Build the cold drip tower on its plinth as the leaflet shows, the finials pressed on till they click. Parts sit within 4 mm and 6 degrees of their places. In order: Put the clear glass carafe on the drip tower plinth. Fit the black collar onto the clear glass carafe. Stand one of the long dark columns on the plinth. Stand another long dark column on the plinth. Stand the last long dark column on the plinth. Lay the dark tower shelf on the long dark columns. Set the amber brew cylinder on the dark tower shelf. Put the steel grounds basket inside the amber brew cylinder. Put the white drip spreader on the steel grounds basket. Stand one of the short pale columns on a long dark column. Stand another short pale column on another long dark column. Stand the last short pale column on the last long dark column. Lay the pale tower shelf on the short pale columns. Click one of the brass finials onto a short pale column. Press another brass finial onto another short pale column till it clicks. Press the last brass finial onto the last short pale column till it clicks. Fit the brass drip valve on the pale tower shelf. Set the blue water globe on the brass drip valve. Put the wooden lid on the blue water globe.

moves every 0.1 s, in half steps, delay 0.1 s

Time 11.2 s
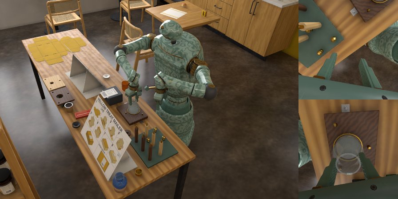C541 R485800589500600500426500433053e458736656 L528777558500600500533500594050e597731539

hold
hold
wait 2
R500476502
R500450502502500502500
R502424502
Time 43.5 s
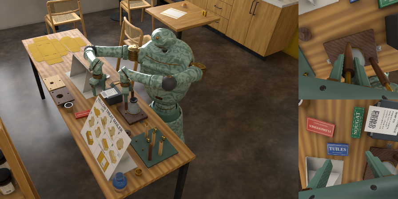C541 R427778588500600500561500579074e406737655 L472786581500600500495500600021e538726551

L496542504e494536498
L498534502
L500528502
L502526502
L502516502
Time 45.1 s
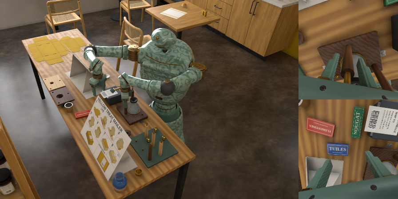C541 R427778588500600500561500579074e406737655 L472797581500600500495500600040e537734551

hold
hold
L500476500
L500452500
L500438500
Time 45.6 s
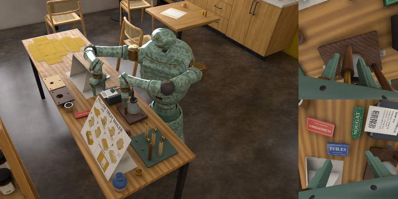C541 R427778588500600500561500579074e406737655 L472795581500600500495500600040e537733551

L500438500
L500436500
L504434496502500500500
L513434475
L523436449
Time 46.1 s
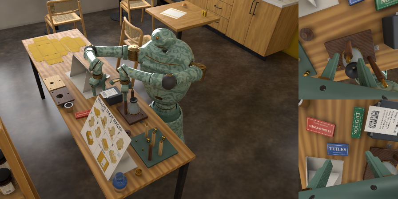C541 R427778588500600500561500579074e406737655 L472779581500600500495500600040e539723552

L536450424
L543466407
L547480401
L546488399500498500504
L546494399
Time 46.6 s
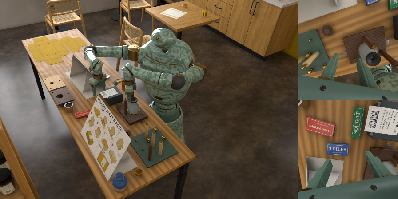C541 R427778588500600500561500579074e406737655 L481768561500600501495499600040e551718544

L548498397
L548500399498500498500
L546502399498500498504
L546506399
L546510399
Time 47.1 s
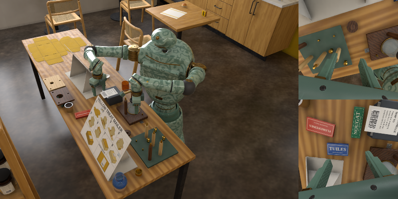C541 R427778588500600500561500579074e406737655 L493767535500600500494500600048e565721536

L548510399
L546512399
L546514399
L547518401500500500503
L545522403
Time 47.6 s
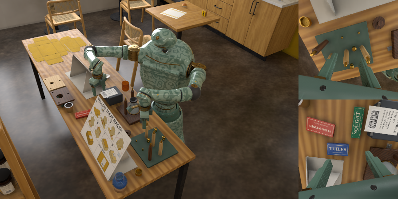C541 R427778588500600500561500579074e406737655 L504770508500600501494499600048e572727532

L541528412
L532530430
L522528455498500498500
L509516477
L502504494
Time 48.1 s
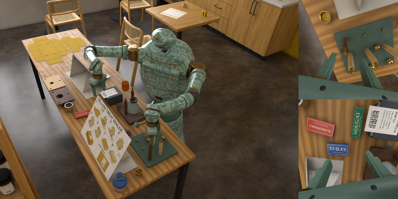C541 R427778588500600500561500579074e406737655 L514777487500600501494499600051e570733532

hold
L500498502
hold
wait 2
L498498502
hold
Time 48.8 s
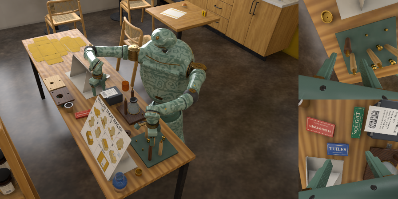C541 R427778588500600500561500579074e406737655 L514778486500600500494500600051e569734532

hold
hold
L498516498
L496536496
L496550498
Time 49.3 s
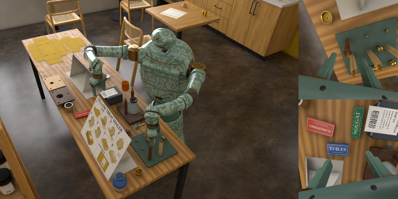C541 R427778588500600500561500579074e406737655 L514780486500600500494500600051e569734532

L498552500
L502554502
L502552502
L502548500
L500538500
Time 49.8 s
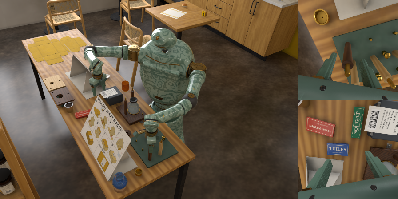C541 R427778588500600500561500579074e406737655 L513794486500600501494499600051e569742532

L500522502
hold
L502500500
L502498500500500500465
hold
